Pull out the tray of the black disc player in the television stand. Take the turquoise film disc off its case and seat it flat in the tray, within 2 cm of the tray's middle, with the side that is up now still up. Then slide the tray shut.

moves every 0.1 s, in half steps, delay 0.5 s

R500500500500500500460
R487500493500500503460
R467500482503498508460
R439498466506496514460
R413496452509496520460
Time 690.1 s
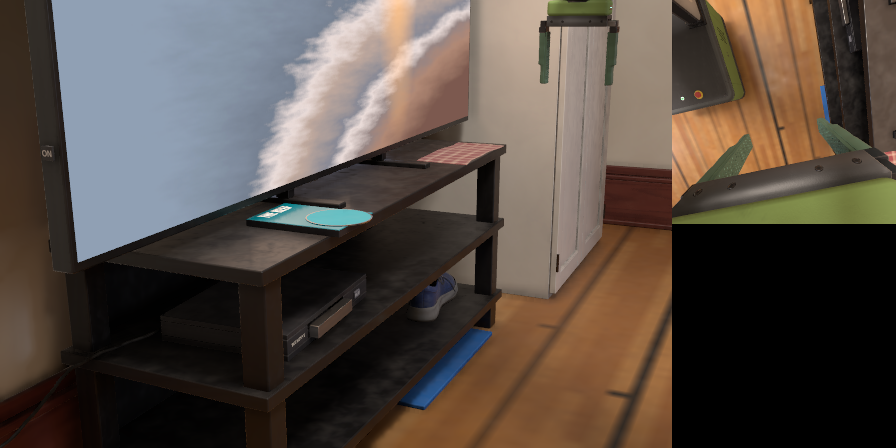C515 R614539663500600500412500547110e627472641

R392494442509496522462
R382490441509494525500
R379488441509494528500
R379484441509494528500
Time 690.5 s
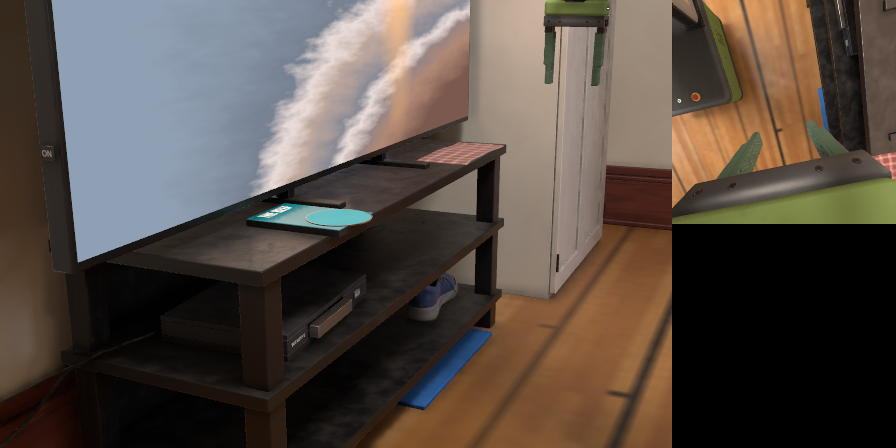C515 R608539660496600502411496546062e625472638

R379482438512494528500
R380478437512494528500
R383476434512494528500
R386474434510494527500
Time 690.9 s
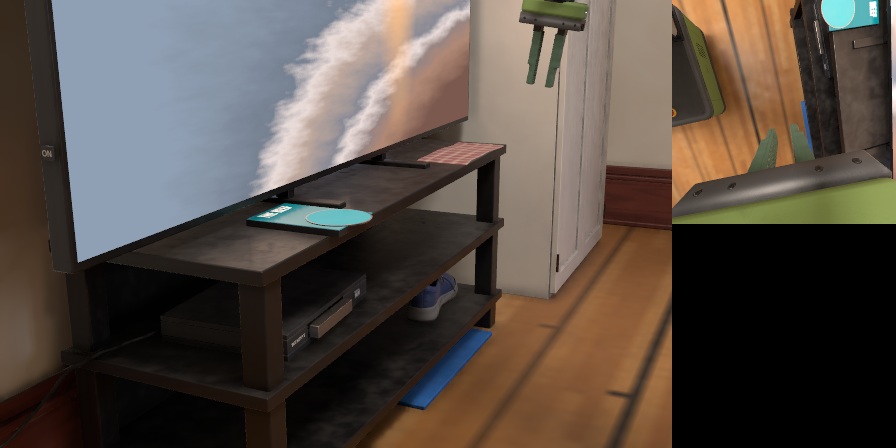C515 R588538650482598507411480542024e617472626

R390470430510494527500
R396468427510494527500
R400464422512496528500
R404462421512496528500
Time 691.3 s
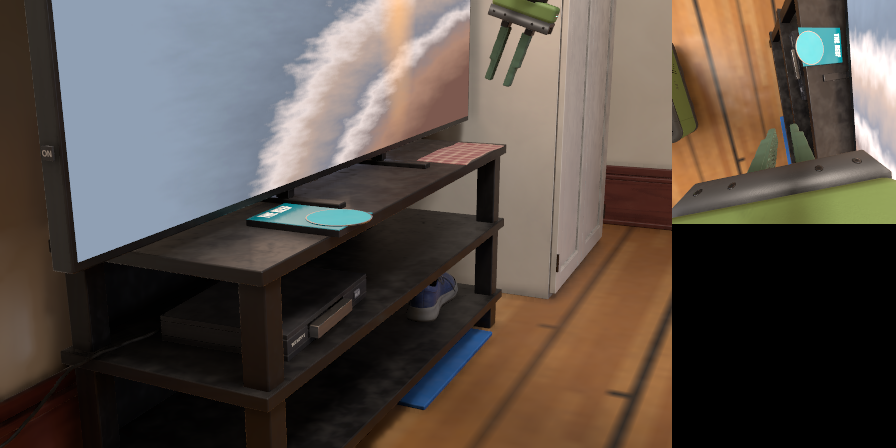C515 R567535638466593513415463537024e608472613

R418464429512496525500
R437468442509496520500
R460478461506496514500
R480488481
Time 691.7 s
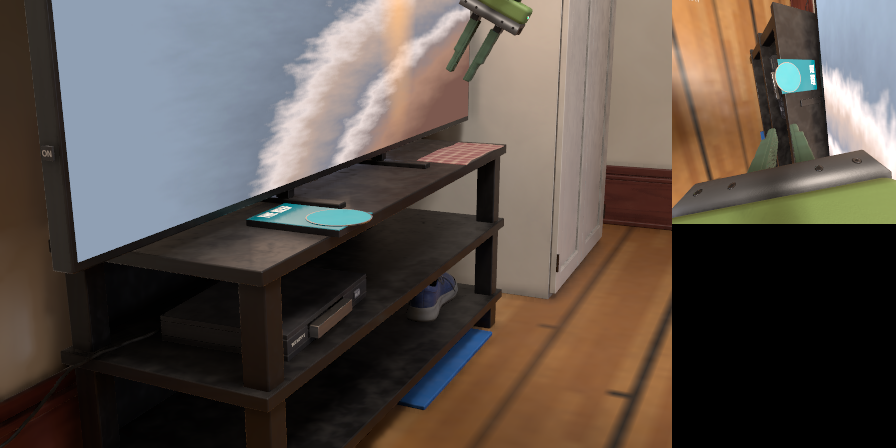C515 R548530625451585518421448531024e601472599

hold
hold
hold
R500502500
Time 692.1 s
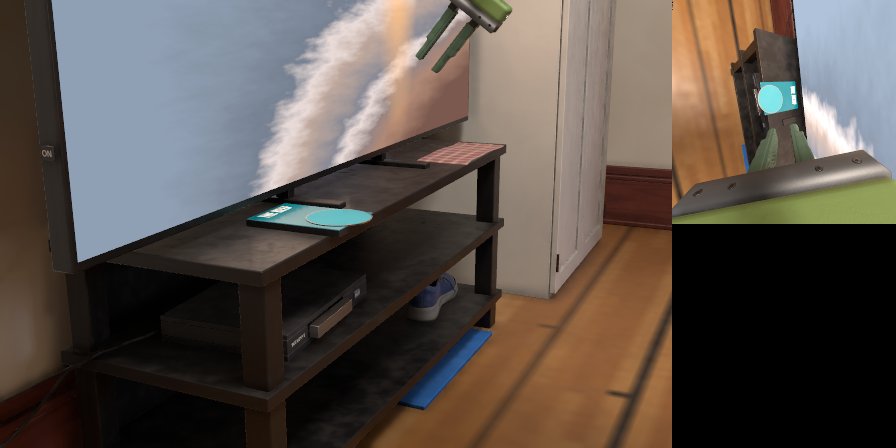C515 R536524614441577522427437526024e597472588

R500508500e500508500
R500518500e500518500
R500530500e500530500
R500542500e500542500
R500552500e499548501
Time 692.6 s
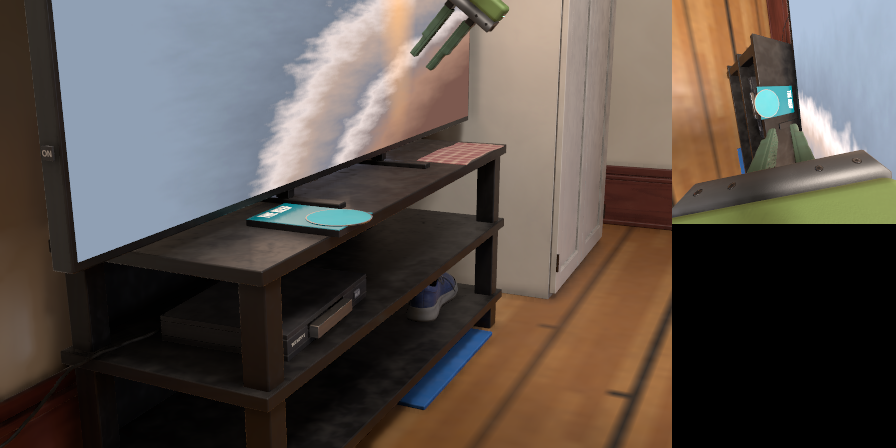C515 R535524613440577522428436526024e597472587

R500560500e496552501
R500568500e490554504
R500566500e492554503
R501562501e496554501
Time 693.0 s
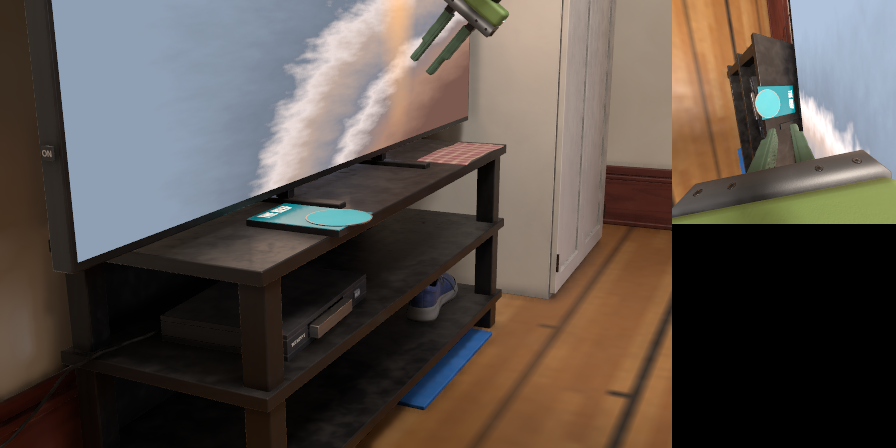C515 R535527613439577522428436526024e597477587

R501562501e499554501
R501560501e499554501
R500560500e497554500
R500560500e497554500
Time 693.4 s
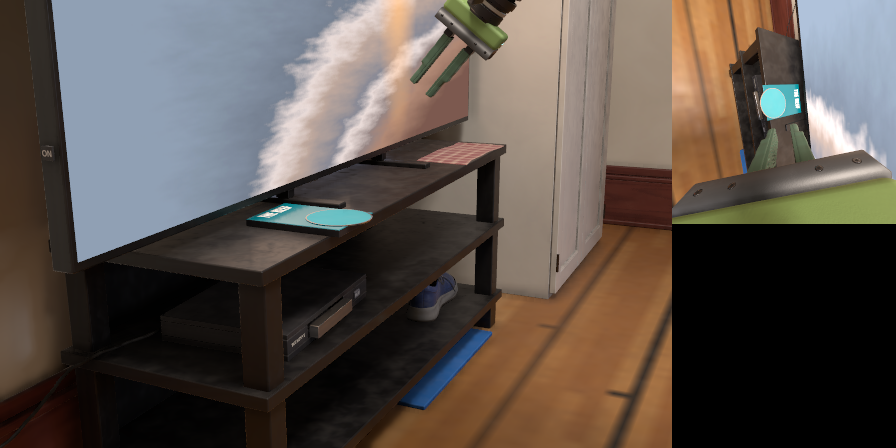C515 R535538613441578521427437526024e596487588

R500560500e497554500
R500560500e499554501
R500560500e499554501
R500560500e499554501
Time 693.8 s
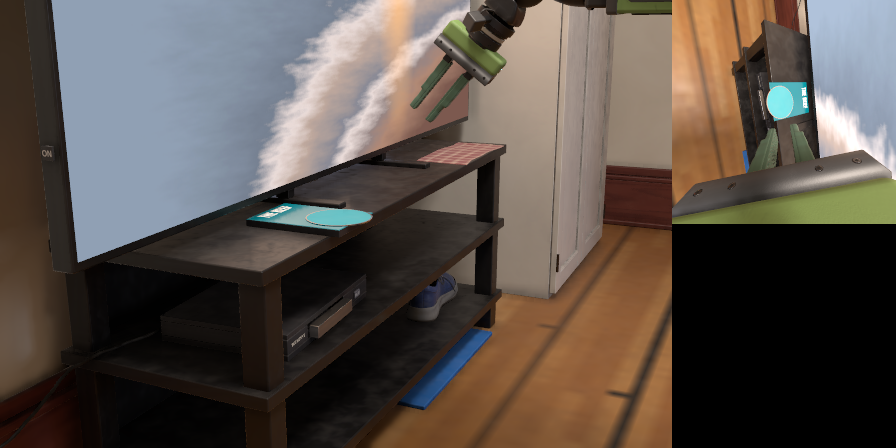C515 R535548614441578521427437526024e596497588

R500562500e497554500
R500560500e499554501
R500562500e497554500
R500558500e500554500
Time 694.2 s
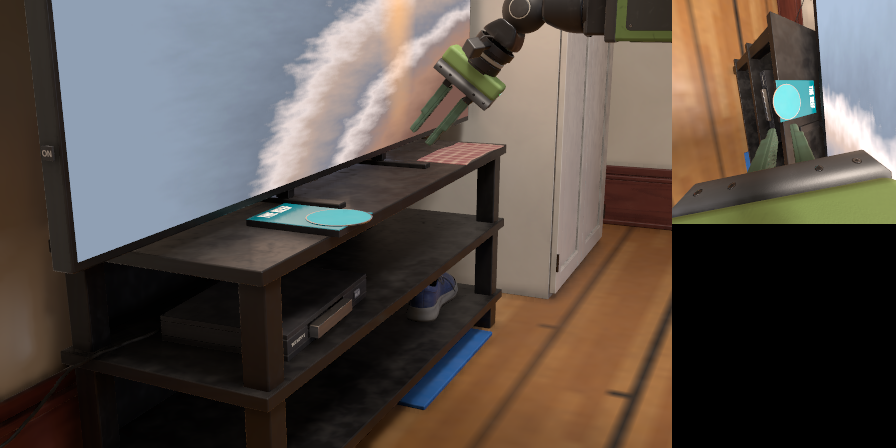C515 R535558613441578521427437526024e596507588

R500560500e499554501
R500560500e499554501
R500560500e499554501
R501560501e499554501
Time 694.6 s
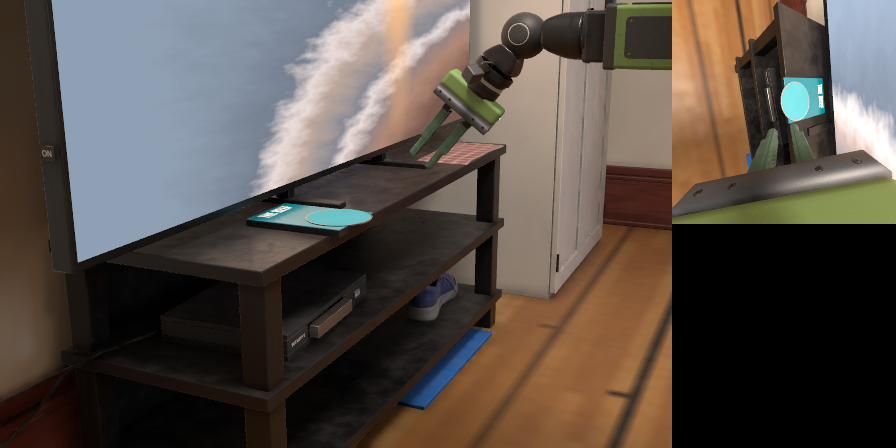C515 R535568613441578521427437526024e596517588

R501556501e500554500
R500550500e504554499
R500540500e506546497
R500526500e504530499
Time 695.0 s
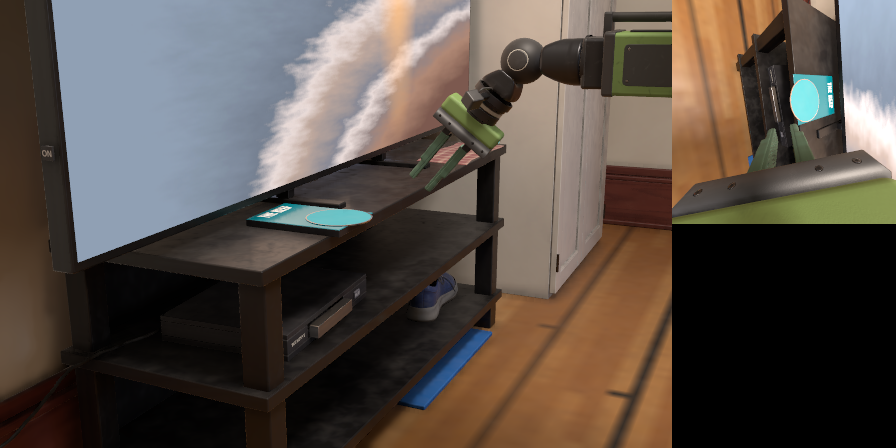C515 R535578613441578521427437526024e596527588

R500512500e500514500
hold
hold
hold
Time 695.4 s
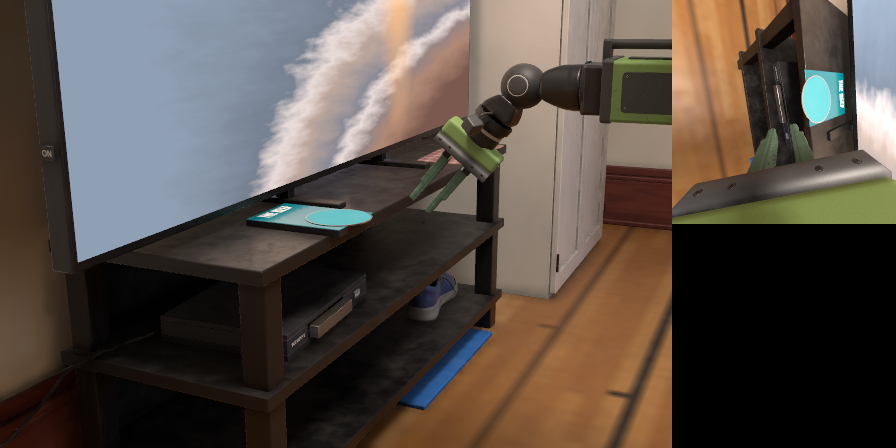C515 R535587614440577521427436526024e597537587

R500502500
R500506500
R500516500e500516500
R500528500e500528500
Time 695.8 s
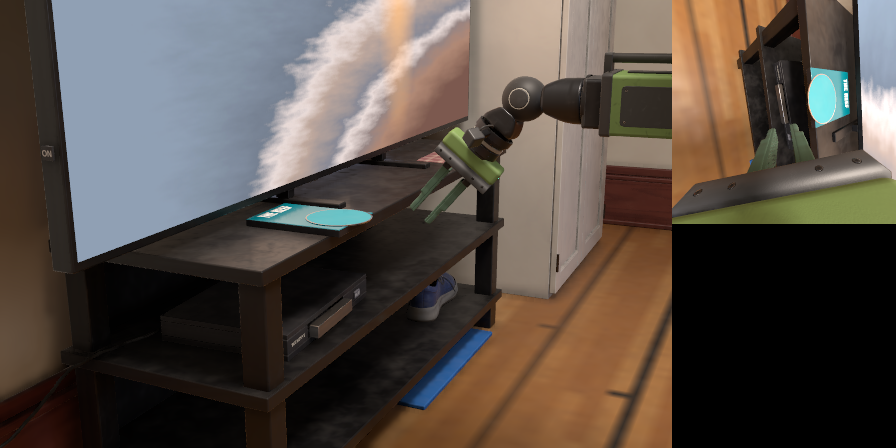C515 R535590613439577522428436526024e597539587

R500540500e500540500
R500552500e497548500
R500560500e494552503
R500566500e492554503
R500566500e494554503
R501562501e496554501
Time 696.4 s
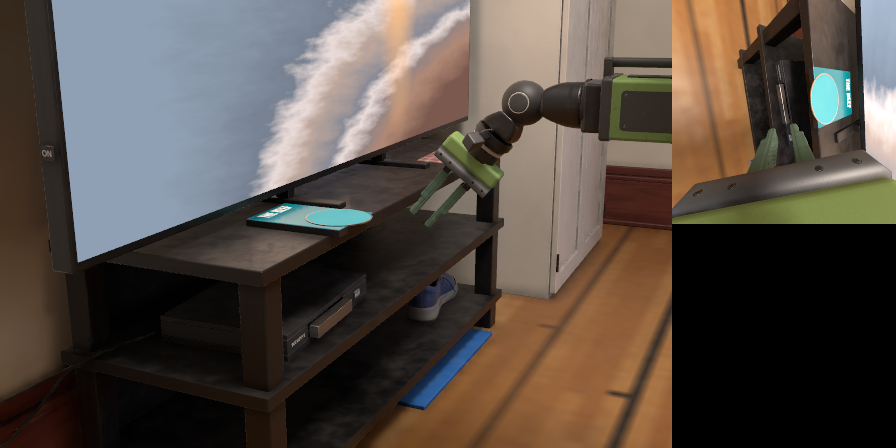C515 R535593613440577522428436526024e597543587

R501562501e499554501
R500560500e499554501
R500560500e499554501
R500558500e500554500
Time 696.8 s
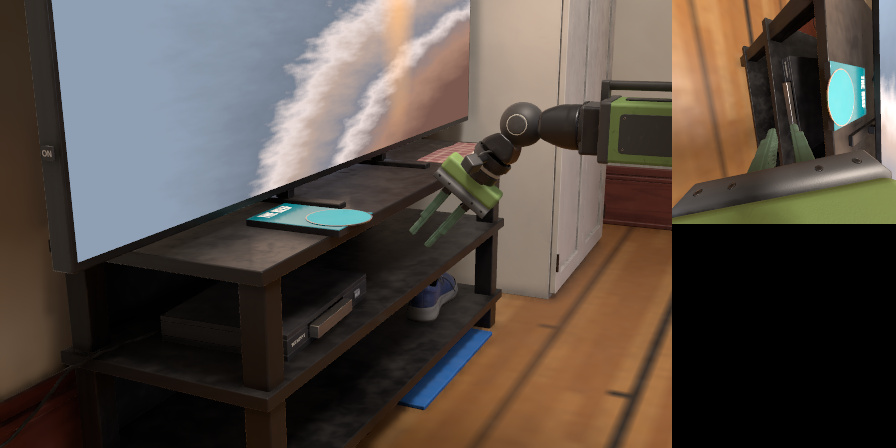C515 R535603613441578521427437526024e596553588

R500558500e500554500
R500562500e497554500
R500562500e497554500
R500560500e499554501
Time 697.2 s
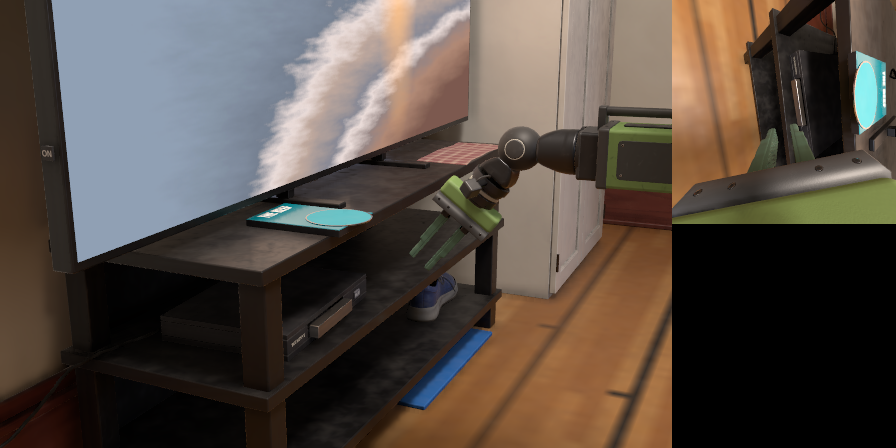C515 R535614614441578521427437526024e596563588

R500560500e499554501
R500562500e499554501
R500560500e499554501
R500560500e499554501
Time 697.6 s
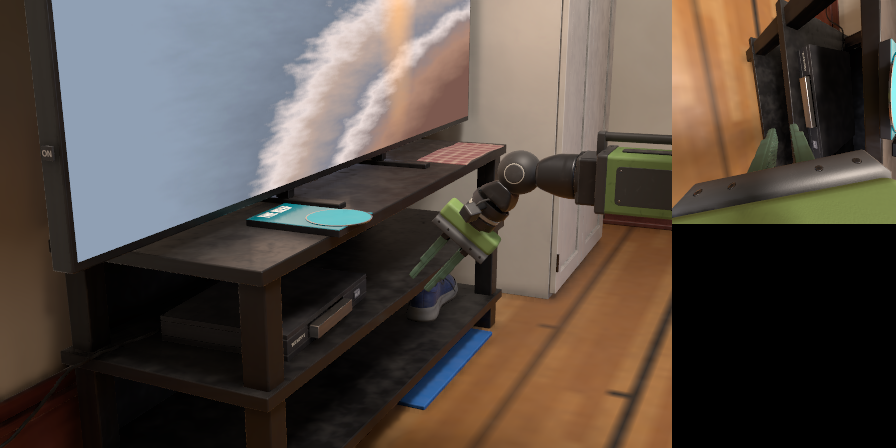C515 R535624614441578521427437526024e596573588

R500560500e500554500
R500560500e499554501
R500556500e501554499
R500550500e506554497
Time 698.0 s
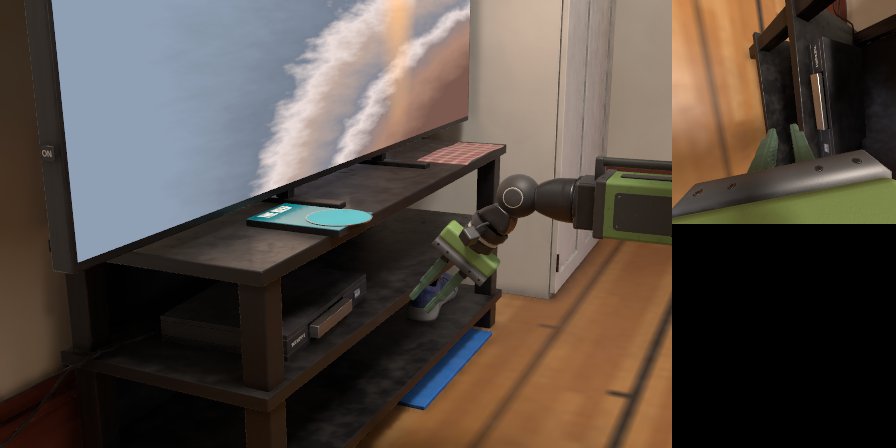C515 R535634613441578521427437526024e596583588

R500538500e507544498
R501524501e504528499
hold
R500502500
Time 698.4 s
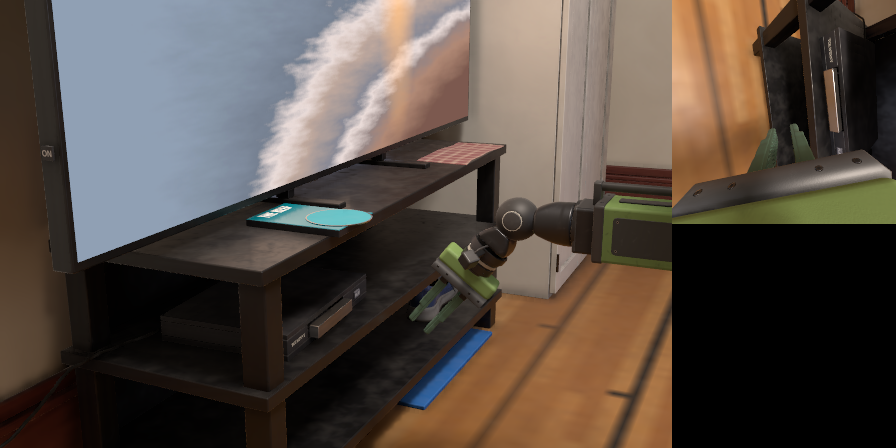C515 R535644613441578521427437526024e596593588

hold
hold
R499498499
R491490497500498508500
